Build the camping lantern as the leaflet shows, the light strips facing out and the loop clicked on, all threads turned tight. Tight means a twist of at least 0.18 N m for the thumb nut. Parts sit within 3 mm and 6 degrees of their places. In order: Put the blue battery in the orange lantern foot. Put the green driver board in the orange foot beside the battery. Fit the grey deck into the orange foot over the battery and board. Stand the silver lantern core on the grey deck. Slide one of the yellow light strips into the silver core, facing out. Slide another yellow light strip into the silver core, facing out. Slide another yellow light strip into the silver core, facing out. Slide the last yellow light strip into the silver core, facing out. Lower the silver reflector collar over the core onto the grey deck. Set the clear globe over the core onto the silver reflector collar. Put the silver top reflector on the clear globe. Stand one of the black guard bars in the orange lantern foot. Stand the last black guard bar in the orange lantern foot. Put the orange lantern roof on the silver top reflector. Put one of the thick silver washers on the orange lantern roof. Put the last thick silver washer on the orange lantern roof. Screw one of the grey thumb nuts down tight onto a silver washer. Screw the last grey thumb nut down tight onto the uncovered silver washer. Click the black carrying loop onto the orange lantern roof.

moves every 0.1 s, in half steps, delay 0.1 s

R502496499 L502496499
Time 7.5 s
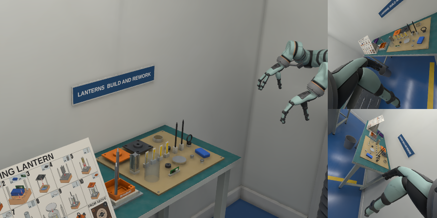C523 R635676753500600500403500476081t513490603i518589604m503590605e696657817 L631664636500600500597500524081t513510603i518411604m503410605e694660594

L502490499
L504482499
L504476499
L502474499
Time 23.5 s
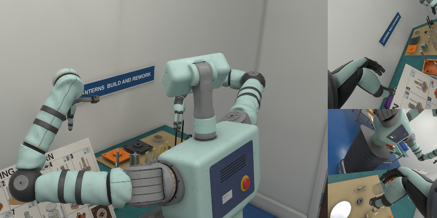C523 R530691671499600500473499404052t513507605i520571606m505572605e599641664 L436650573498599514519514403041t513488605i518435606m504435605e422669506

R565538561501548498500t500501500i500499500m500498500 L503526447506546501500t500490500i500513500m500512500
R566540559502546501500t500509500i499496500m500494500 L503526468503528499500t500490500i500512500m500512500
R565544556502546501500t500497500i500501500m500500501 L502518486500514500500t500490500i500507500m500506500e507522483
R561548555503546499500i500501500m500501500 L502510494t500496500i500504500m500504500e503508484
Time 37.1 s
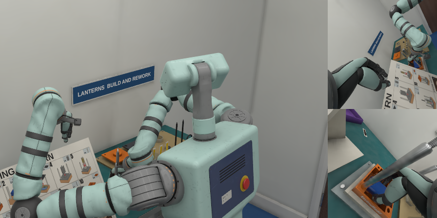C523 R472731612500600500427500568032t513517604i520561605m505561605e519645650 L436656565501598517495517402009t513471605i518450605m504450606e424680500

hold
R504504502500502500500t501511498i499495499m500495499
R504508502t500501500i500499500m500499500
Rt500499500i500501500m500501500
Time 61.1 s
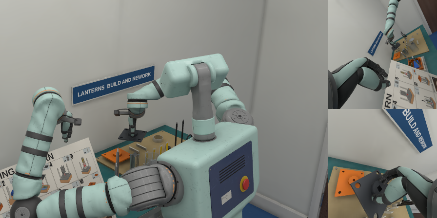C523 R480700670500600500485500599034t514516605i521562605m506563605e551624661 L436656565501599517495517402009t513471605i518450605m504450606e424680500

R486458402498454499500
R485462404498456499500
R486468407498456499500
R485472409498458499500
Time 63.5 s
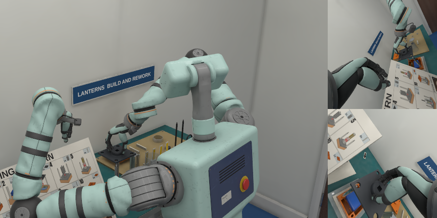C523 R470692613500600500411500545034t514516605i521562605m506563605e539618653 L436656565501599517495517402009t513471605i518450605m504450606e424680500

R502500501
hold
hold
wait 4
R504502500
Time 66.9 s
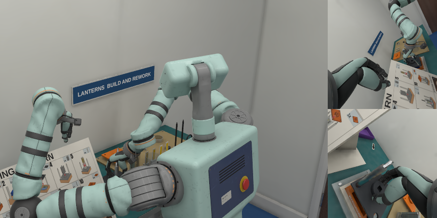C523 R470721613501600501410500543034t513516605i520562605m506563605e528636655 L436656565501599517495517402009t513471605i518450605m504450606e424680500

R503522499
R503514499
R504506500
hold
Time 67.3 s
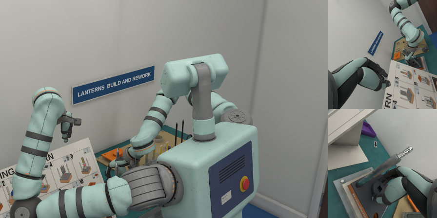C523 R470725613501600501410500543034t513516605i520562605m506563605e526639655 L436656565501599517495517402009t513471605i518450605m504450606e424680500

hold
hold
R502498501500502500500t500514497i499493499m500493498
Rt499500500i500499500m500499500
Rt500499500i500501500m500501500
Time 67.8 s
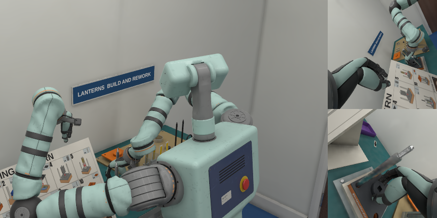C523 R470725613501600501410500543036t513514605i520562605m506563605e526639655 L436656565501598517495517402009t513471605i518450605m504450606e424680500

R503494499t500499500i500502500m500502500
R503482499t500499500i500502500m500502500
R502468501t500498500i500503500m500503500
R499454502t500494500i500506500m500505500
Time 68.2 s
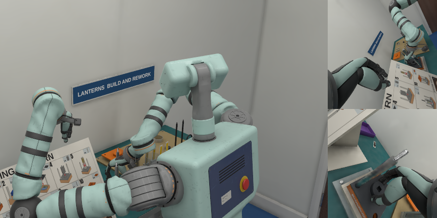C523 R470722613501600501410500544040t513512605i520565605m506566605e527637655 L436657565501599517495517402009t513471605i518450605m504450606e424680500

R497442503t500496500i500504500m500503500
R495426507t500498500i500502500
R493412510500504500500
R495406522500506500500t500501500
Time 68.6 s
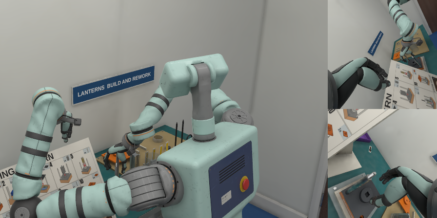C523 R469706615500600501410500545047t513509605i520569605m506569605e533627654 L436656565501598517495517402009t513471605i518450605m504450606e424680500

R497410532500508500500
R503426543500510500500
R507446553500512500500
R516472564500514500500
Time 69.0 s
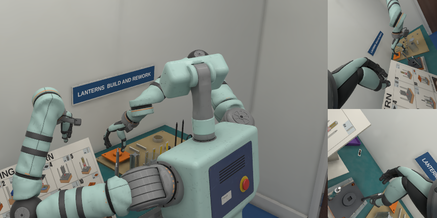C523 R469690624500600500414500551047t513510605i520569605m506569605e544619656 L436656565501598517495517402009t513471605i518450605m504450606e424680500

R523494573500514500500
R531518579500516500500
R536536577501518503500
R541548570502516501500
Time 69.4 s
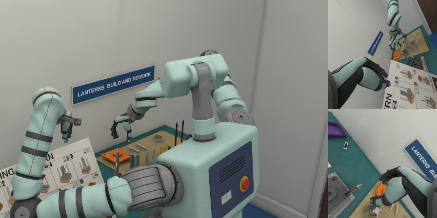C523 R475694641500600500421500561047t513510605i520569605m506569605e555622661 L436656565501598517495517402009t513471605i518450605m504450606e424680500

R545554563500514500500
R541554551500512500500
R534552537
R521542518500504500500
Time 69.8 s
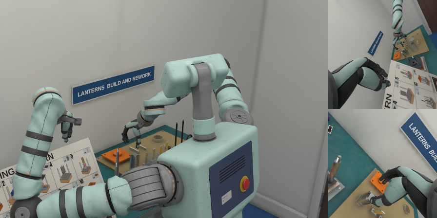C523 R483706653500600500426500567047t513510605i520569605m506569605e562630666 L436656565501599517495517402009t513471605i518450605m504450606e424680500

R508528506
R503516499
R503510499
hold
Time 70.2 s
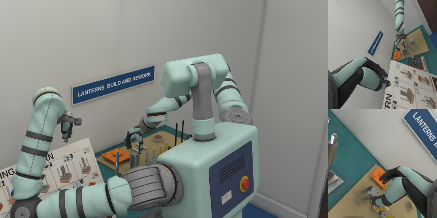C523 R484711653500600499427500568047t513510605i520569605m506569605e562632667 L436656565501599517495517402009t513471605i518450605m504450606e424680500

hold
R501496498
hold
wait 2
R503510499502498501500t500501500m500499500
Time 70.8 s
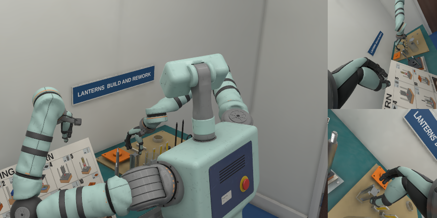C523 R484712654500600500427500568047t513510605i520569605m506569605e561632667 L436656565501599517495517402009t513471605i518450605m504450606e424680500

R501524498t500508499i500496500m500496499
R501526498t500502500i500498500m500498500
R503518499t500506500i500497500m500497500
R503512499t500514498i499492499m499492499
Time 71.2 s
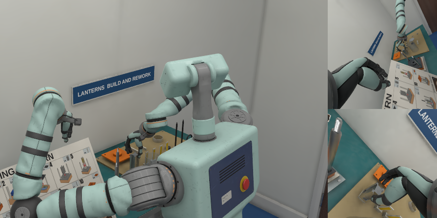C523 R484717653500600500426500567040t513514605i520566605m506566605e559635667 L436656565501599517495517402009t513471605i518450605m504450606e424680500

R503508499t499500500i500499500m500499500
hold
Rt500491501
Rt500496500
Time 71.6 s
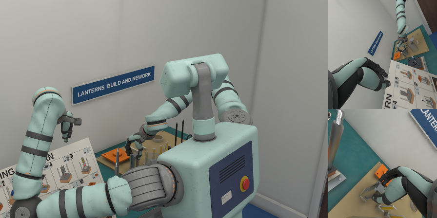C523 R484718653500600500426500567037t512515605i520565605m506564605e559636668 L436656565501599517495517402009t513471605i518450605m504450606e424680500

hold
Rt500504500i500497500m500497500
Rt500506500i500495500m500495500
Ri500495500
Rt500505500i500495500m500495500
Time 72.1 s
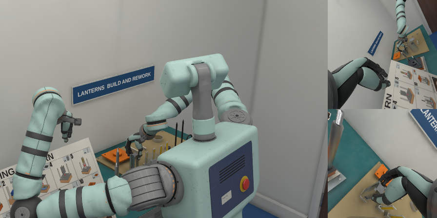C523 R484718653500600500426500567032t513517605i520562605m506561605e559636668 L436656565501599517495517402009t513471605i518450605m504450606e424680500

Rt500504500i500495500m500495500
Rt500504500i500495500m500495500
Rt500504500i500495500m500495500
Rt500500499i500495500m500495500
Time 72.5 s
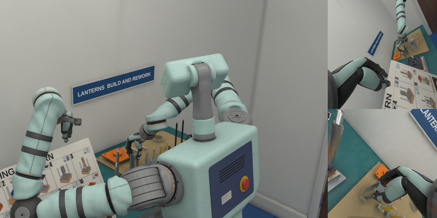C523 R484718653500600500426500567022t513521605i520556606m506556605e559636668 L436656565501599517495517402009t513471605i518450605m504450606e424680500

Rt500505499i500498499m500498499
Rt501514496i499495498m499496497
Rt502522493i499493497m499493496
Rt502521493i498491497
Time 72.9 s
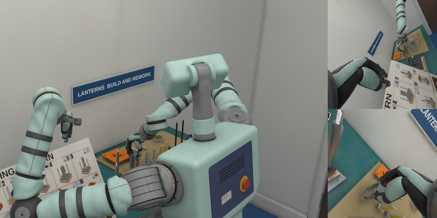C523 R484718654500600500426500567020t513523604i520555605m505555605e559636668 L436656565501599517495517402009t513471605i518450605m504450606e424680500

Rm500491497
Rt502519494
Ri499490497
hold
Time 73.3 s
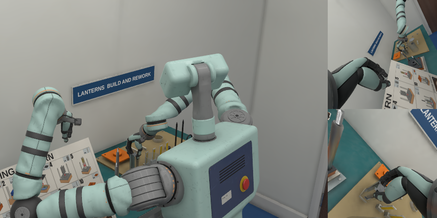C523 R484718653500600500426500567019t513523604i519555605m506555605e559636668 L436656565501599517495517402009t513471605i518450605m504450606e424680500

hold
R501484498
R501470498
R498458495
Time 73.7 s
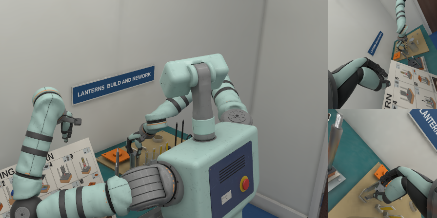C523 R484715654500600500426499567019t513523604i520555605m506555605e560635667 L436656565501599517495517402009t513471605i518450605m504450606e424680500

R493450486
R488434468
R485420450e481452479
R487416435e476448474
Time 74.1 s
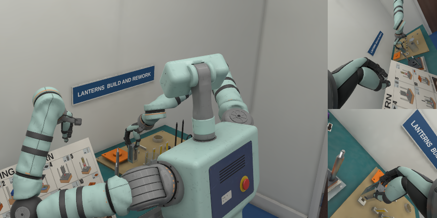C523 R481702647499600500426499568019t513523604i520555605m506555605e559627664 L436656565501599517495517402009t513471605i518450605m504450606e424680500

R492420427e473450471
R499428421
R501438418
R498462423
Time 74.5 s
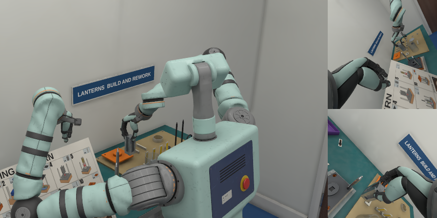C523 R480686630499600501426499567019t513523604i520555605m506555605e553616657 L436656565501599517495517402009t513471605i518450605m504450606e424680500

R493490431
R483524445
R472552455
R466568468
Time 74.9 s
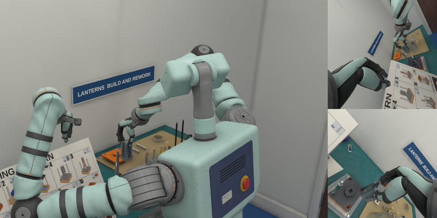C523 R476691617500600501426500568019t513523604i520555605m506555605e539616652 L436656565501599517495517402009t513471605i518450605m504450606e424680500

R468570478
R477556488
R487538494
R497520497
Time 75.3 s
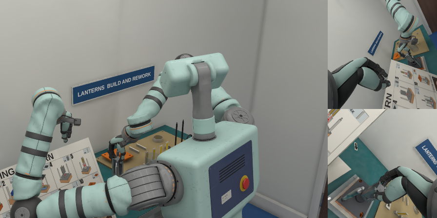C523 R470704614500600500426500568019t513523604i520555605m506555605e528623649 L436657565501599517495517402009t513471605i518450605m504450606e424680500

R502510501
hold
hold
hold
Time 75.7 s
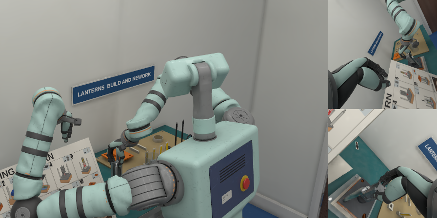C523 R470706614500600500426500567019t513523604i520555605m506555605e527625649 L436656565501598517495517402009t513471605i518450605m504450606e424680500

R503498499
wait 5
R504496502
hold
hold
hold
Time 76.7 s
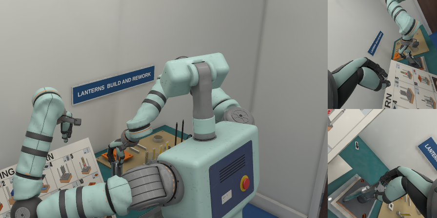C523 R470706614500600500426500567019t513523604i520555605m506555605e527625649 L436656565501598517495517402009t513471605i518450605m504450606e424680500

R504498500502498501500
R504500500501496503500
R504502500501496503500
R504504500
hold
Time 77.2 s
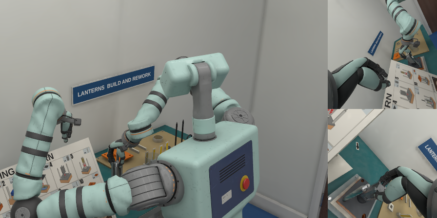C523 R470707614498600501425498566019t513523604i520555605m506555605e527625649 L436656565501598517495517402009t513471605i518450605m504450606e424680500

R502498501
hold
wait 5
R503498499t501518494m499490496
R503502499
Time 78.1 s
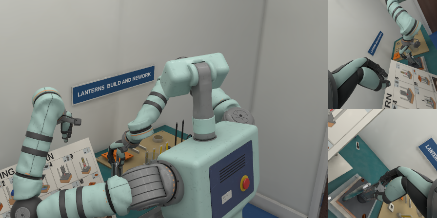C523 R470707614498600501425498566019t513523604i520555605m506555605e527625650 L436656565501598517495517402009t513471605i518450605m504450606e424680500

R503506499
R503508499
R503506499
hold
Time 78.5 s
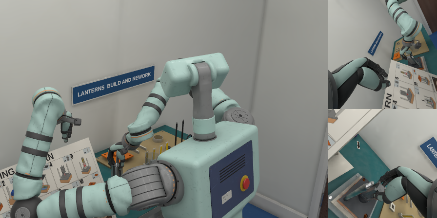C523 R470709614499600501425498566019t513523604i520555605m505555605e526627649 L436656565501599517495517402009t513471605i518450605m504450606e424680500

hold
hold
R504498502500502500500t500510498i500495499m500495498
Rt499500500i500499500m500499500
Rt500499500i500501500m500501500
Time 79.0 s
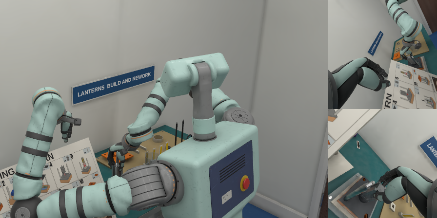C523 R470709614499600501425498566021t512522604i520555605m505555605e526627649 L436656565501598517495517402009t513471605i518450605m504450606e424680500

R502496501t500499500i500502500m500502500
R503484499499498502500t500499500i500503500m500502500
R503470499t500498500i500503500m500503500
R503468499500500500500t500495500i500504500m500505500
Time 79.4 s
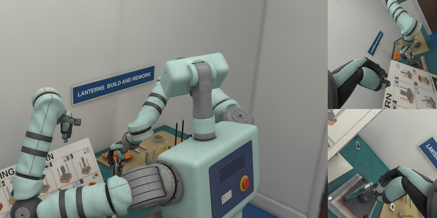C523 R470706614498600501425498566025t512520604i520558605m505558605e528625650 L436657565501598517495517402009t513471605i518450605m504450606e424680500

R503472499
R502478501t500497500
R502486501i500501500
Ri500501500
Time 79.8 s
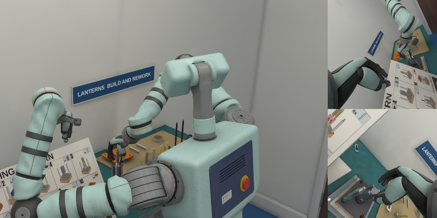C523 R470702614498600501425498566033t512516604i520561605m505562605e529622649 L436656565501598517495517402009t513471605i518450605m504450606e424680500

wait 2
Ri499502500
Rt500494501i498508501m499493497
Rt500484501i496518501m499481483
Rt500477500i495522499m500476467
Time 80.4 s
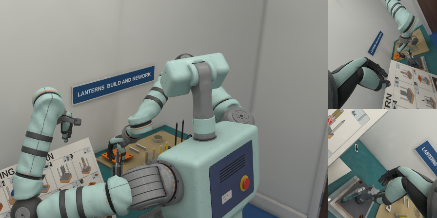C523 R470702614498600501425498566037t512513605i519567606m505558603e529622649 L436656565501598517495517402009t513471605i518450605m504450606e424680500

Rt501479498i495518497m501483463
hold
Rm500498491
Rm500500496
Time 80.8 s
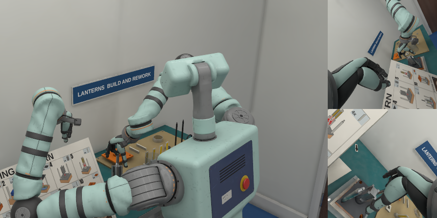C523 R470702614498600501425498566059t513491604i514588604m505536565e529622649 L436656565501598517495517402009t513471605i518450605m504450606e424680500

hold
hold
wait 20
R498478506500510500500t500502501i499492502
R494460515500522500500t500508501i499486502
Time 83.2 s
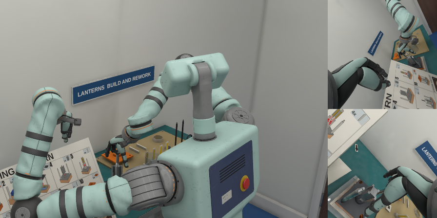C523 R470702614498600501426498567061t513490603i513589604m505537562e529621649 L436656565501598517495517402009t513471605i518450605m504450606e424680500

R493454525500542500500t500511501i500484501
R496454535500562500500t500512501i500488500
R501462542500572500500i500489500
R509472545500574500500t500506499i500488500
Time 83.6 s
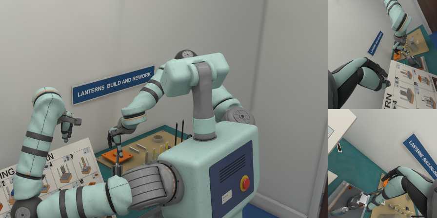C523 R468692621499600501455498589040t513502606i513571605m505537562e529616645 L436656565501598517495517402009t513471605i518450605m504450606e424680500

R514482548500572500500t500503498i500488500
R518490549500572500500t500507499i500488500
R522496549501572498500t500510500i500494500
R525500548501572498500t500511500i500495500
